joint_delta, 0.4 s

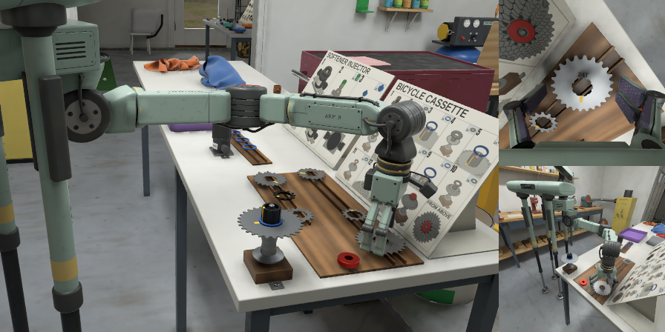R joints 18 87 81 72 -84 -98 166, 600 -499 825, 0 1 -100, -97 -26 0, 112. Torso joints 620. Base. Camera -237 -908 1322, 68 63 -37, 70 -72 5

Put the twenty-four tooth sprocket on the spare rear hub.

R500496502501503503500500 B500500500
